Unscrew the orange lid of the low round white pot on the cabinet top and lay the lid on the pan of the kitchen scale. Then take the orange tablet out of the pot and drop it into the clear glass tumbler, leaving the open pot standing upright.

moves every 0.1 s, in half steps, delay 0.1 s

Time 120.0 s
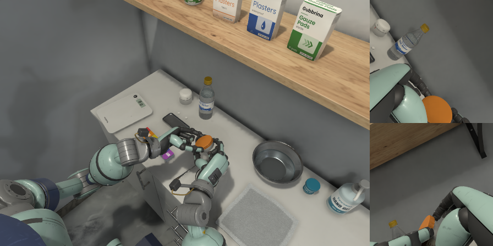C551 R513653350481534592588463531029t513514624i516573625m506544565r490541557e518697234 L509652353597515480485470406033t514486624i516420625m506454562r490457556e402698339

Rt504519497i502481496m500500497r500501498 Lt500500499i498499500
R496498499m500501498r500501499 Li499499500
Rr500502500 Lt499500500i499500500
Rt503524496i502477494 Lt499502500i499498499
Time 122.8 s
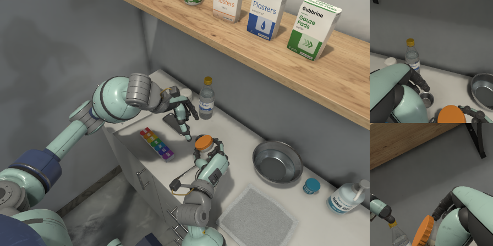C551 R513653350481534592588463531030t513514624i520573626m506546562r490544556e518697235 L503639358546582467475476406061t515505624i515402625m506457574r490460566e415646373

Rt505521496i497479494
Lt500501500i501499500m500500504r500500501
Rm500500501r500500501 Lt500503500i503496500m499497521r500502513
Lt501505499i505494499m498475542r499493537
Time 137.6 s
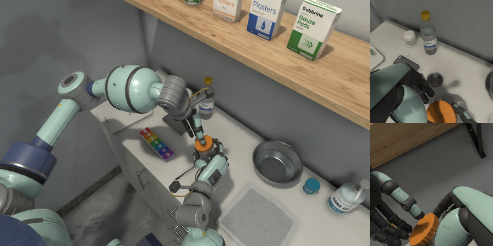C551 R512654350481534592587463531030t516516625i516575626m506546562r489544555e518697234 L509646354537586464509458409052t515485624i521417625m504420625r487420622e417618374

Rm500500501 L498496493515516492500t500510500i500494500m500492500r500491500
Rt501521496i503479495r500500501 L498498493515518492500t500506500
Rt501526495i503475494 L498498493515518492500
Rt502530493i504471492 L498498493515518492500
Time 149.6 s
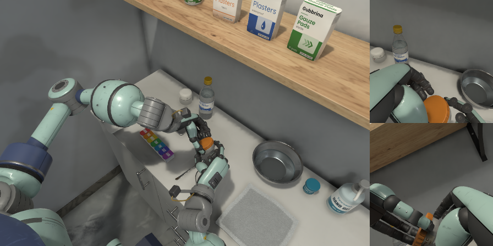C551 R512654348481534592585459532027t514519624i513578625m506546563r490543556e519697231 L512650351550578464474474407059t515490624i521416625m504416625r487416621e406626377

Lt500496500i500505500m500505500r500505500
Rt502539486 L497498497t499501500i500505500m500505500r500505500
Lt500498500i500501500m500501500r500504500
Lt501481498i500509499m500504499
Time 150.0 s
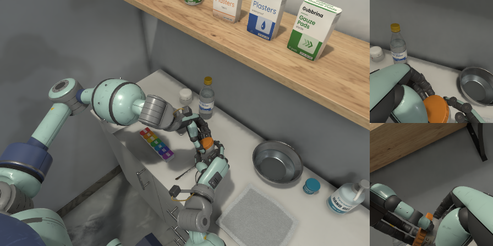C551 R512654348481534592585459532027t513519624i513578625m506546563r490543556e519697231 L512650351550578463473473407054t515489624i521420626m504420625r488423621e406626377

Lt502465492i500517497m500508498
Lt503458488i499523495m501512497
Lt502461488m501513497
Lt502460487i499526494m501516496r500503500
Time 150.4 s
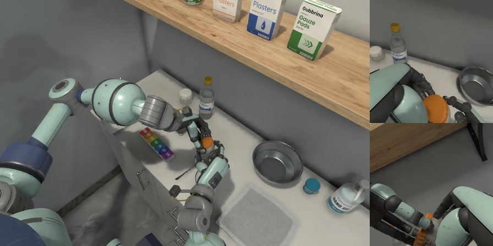C551 R512654348481534592585459532027t513519624i513578625m506546563r490543556e519697231 L512650351550578463473473407050t516484624i521420625m504419625r488424621e406626377

hold
hold
Lt502460487r500505499
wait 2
Re505498504 L498500499479468515500e540490493
L498500499460436530500
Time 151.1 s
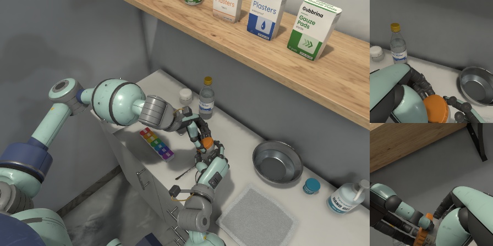C551 R512654348481534592585459532027t513519624i513578625m506546563r490543556e519697231 L512650351550578462482467407049t515485624i522421625m504420625r487427621e408625376

L498500499451422538500
L497500497454426536500t511458487i498522495
L495500496470452524500t518458487i497520495
L493498496486480511500t522458487
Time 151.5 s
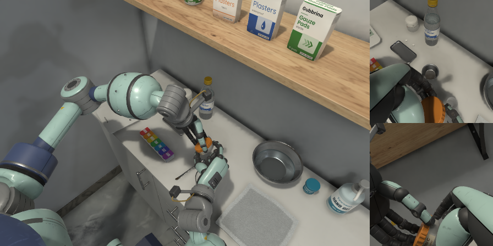C551 R512654348479534592585460534028t512518624i513577625m506546563r490543556e520697231 L512650352550578463531444423048t503485623i523425625m506419625r487424621e420622373

hold
Rt504535489i506465489
Rt504538487i507462487 L499498498497494503500t504458486i499525494
Rt505540486i507460486 L499500498481470515500e526480489
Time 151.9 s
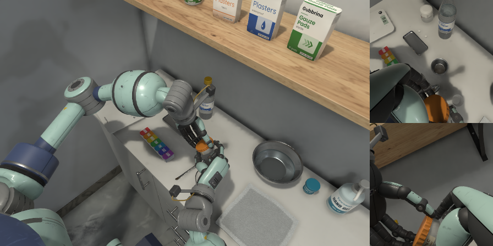C551 R513654348481534592586460533028t512518624i514577625m506546563r490543556e519697231 L511650351550578463536442427049t520485624i521421625m504421625r487429621e421622373

L498500499462442528500t501459487m500514497r500500501e535446481
L498498499454426534500e538434476
L496496499457430533500e536444475
L496498499471454521500t502459486r501498500
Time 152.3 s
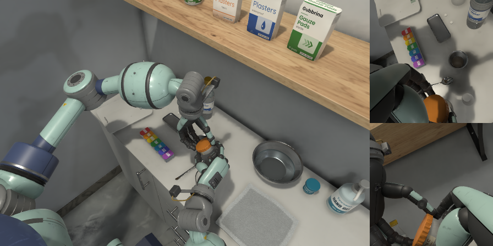C551 R513654348481534592586460532028t512518624i514577625m506546563r490543556e519698231 L511650352550578463570438465049t518485624i522421625m503420625r487428622e425610370

R496498499
Lt503459487m501515496r501501500
L497498497t503459487r501505499
hold
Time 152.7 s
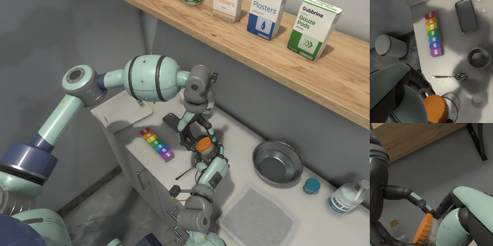C551 R512654348481534592586460532028t513519624i514577625m506546563r490543556e519698231 L511650352550578463578440480049t517485624i522421625m503420625r488428622e426609369

Lr500502499
hold
L497500495
Lt502459487r501504499
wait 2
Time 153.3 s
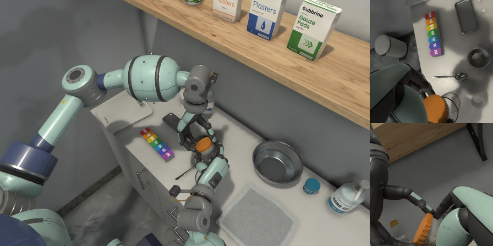C551 R512654348481534592586460532028t513518624i514577625m506546563r490543556e519698231 L511650352550578463578440480049t517485624i522421625m503420625r488428621e426609369

Lt500478496i499513498m501508498r500502500e517496492
L499500498502502501500t500501500i500500501m500500501r499500500
L499498498504506499500i500499500m500499500r500499500e515488490
L499500496508512494500
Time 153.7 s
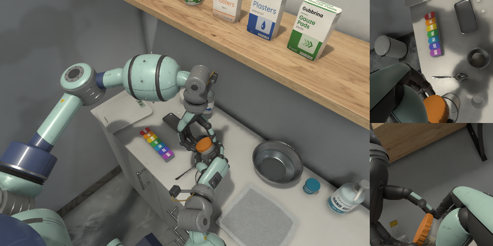C551 R513654348481534592586460532028t513518624i514577625m506546563r490543556e519698231 L511650352550578463577440478053t517487624i522420626m504419626r487427621e425606369

L499498496522536482500t500499500i500500499m500499500r500498500
L499498498540564470500t499501500i500499500m500499500r500498500e482494505
L499496496551580463500t498504500i500496500m500495500r500494500
L498496493554586460500t497509499i500492500m500491499r500489500e459516517
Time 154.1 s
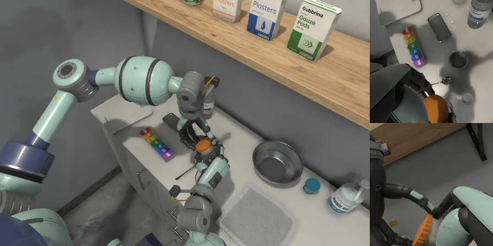C551 R512654348481534592586460532028t513518624i514577625m506546563r490543556e519698231 L512650351550578462548439437056t518489624i522417625m504417626r487424621e419604370

L497496495554586458500t497510500i499490500m500490500r500486500
Rt506540486 L499496498554586458500t498506500i499493500
L499496498551582461500i499498500m500498500r500494500
L497498495548574464500t500499500i500501500m500502500
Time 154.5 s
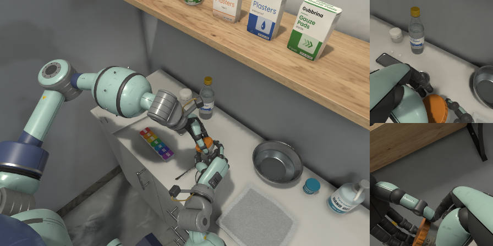C551 R512654348481534592585459532028t513518624i514577625m506546563r490543556e519698231 L512650351549578462475471408074t515497624i521408625m504407625r487410621e405609375

L495498494538560470500i500502500
L495498494527542479500m500502500e471524506
L497498497514522489500
L499498498506508495500
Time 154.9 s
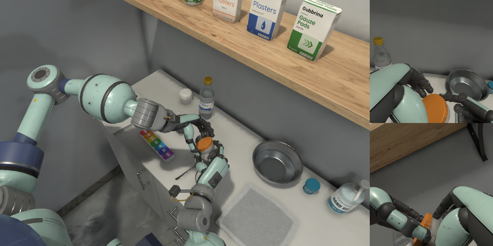C551 R512654348481534592585459532028t513518624i514577625m506546563r490543556e519697231 L511650350550578463449491414071t515496624i521410625m504410625r487410621e396614376

hold
hold
Lt500497500i500502500m500502500r500502500
Lt500493500i500505500m500505500r500506500
Lt500491500i500508500m500508500r500509500
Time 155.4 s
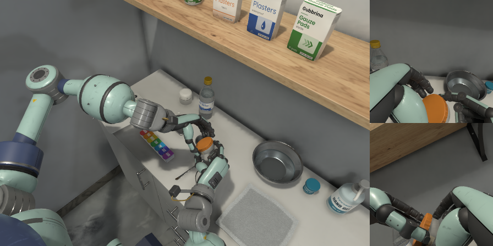C551 R512654348481534592585459532028t513518624i514577625m506546563r490543556e519697231 L511650350550578463449492414064t515492624i521413625m504413625r487414621e396614376

Lt500489500i500510500m500510500r500510500
Lt500495500i500505500m500505500r500505500
Lt500501500i500501500m501500500r500505500
Lt501486499i500507500m501504499
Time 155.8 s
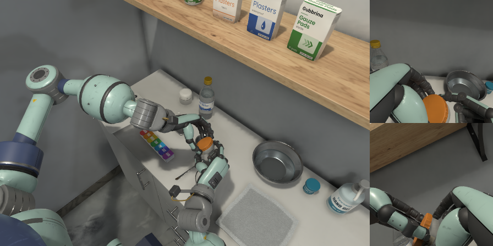C551 R512654348481534592585459532028t513518624i514577625m506546563r490543556e519697231 L511650351550578463449492414054t515488624i521419625m504418626r487422621e396614376

Lt502470494i500516498m500509498
Lt503459488i499523495m500513497
Lt503462488i499523495m500514497
Lt503460487i499526494m501517496r500503500
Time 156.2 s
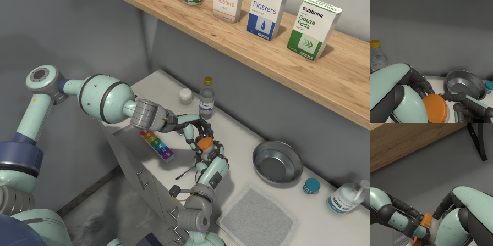C551 R512654348481534592585460532028t514518624i514577625m506546563r490543556e519697231 L511650350550578463449492414049t515483624i521420625m504418625r487424621e396614376

Lt503461487i499525494
Lt503464489i499523495m501516497
L499500498497494503500t502470492i499519497m500513497r501504499
L498500499481470515500t502475494i499516497m500510498r501503500
L500498500462442528500t501478495i499514498m500509498
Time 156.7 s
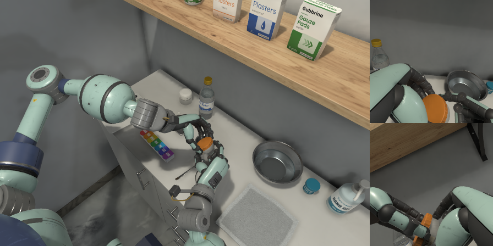C551 R512654348481534592585459533028t513518624i514577625m506546563r490543556e519697231 L511650351550578462462480409050t516485624i521421625m504419625r488426622e398613376

L500498500454428534500t501480496i499512498r500501500e582470485
L500500500454424536500r500502500
L498500499454424536500t501473494i499515497m501511498
L496500501452424536500t502470493i499517497r500503499
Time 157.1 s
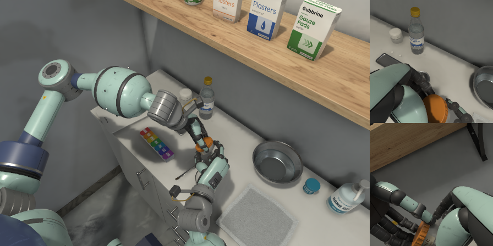C551 R512654348481534592585460533028t513518624i514577625m506546563r490543556e519698231 L512650351550578463514450415050t516485624i521421625m504419625r488426622e412607373

L496500501452424536500t502465491i499520497m500512498r500504499e571496479
Rt506541486i506461486 L496500499454426536500
L496500499454426536500t502466491i499519497r500503500
L495500496457430533500t502472494i499516497m501510498r500502500e553508482
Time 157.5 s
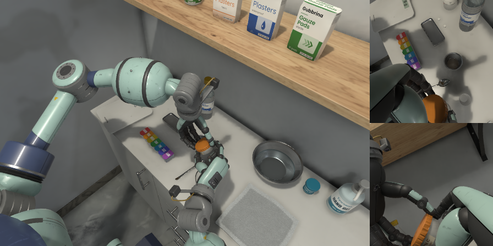C551 R512654348481534592585460533028t514518624i514577625m506546563r490543556e519698231 L511650352550578463570438465050t516485624i521421626m503419625r487427622e423606370

L495500496473456521500t501473494i499515497
Rt504534490i504468491r500501500 L497498497489484507500t501477496i499513498m501509498r501500500
L497500497498498501500
Rt504536489i505466490 Lt501476495r500501500
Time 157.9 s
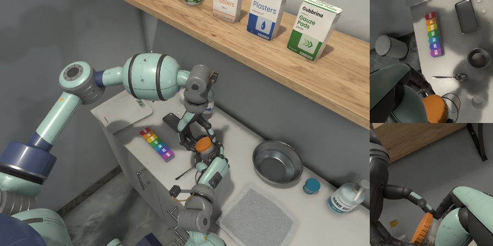C551 R512654348481534592585460533028t515518624i513577625m506546563r490543556e519697231 L511650352550578463578441480050t515486624i521421625m504420625r488426622e425606369

Rt504537488i506465489 Lt501481497i499510499m500507499
Lt500494500i500503500m500502500r500501500
L497498497502502499500t500501500i500499500m500499500r500499500
L497498495503506497500
Rt504541485i506461486 L497498495508512494500i500499500m500499500r500498500
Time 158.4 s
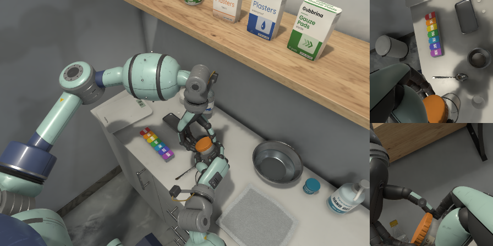C551 R513654348481534592586460532028t515518624i514577625m506546563r490544556e519698231 L511650352550578463577440478053t516487624i521420626m504418626r487426622e425606369

L499498496524536482500t499501500i500499500m500499500r500498500
L499498496540564470500t499503500i500497500m500497500r500497500e482496505
L499498496551580463500t498508500i500494500m500494500r500492500
L499496498554584460500t498510500i500491500m500491500r500487500
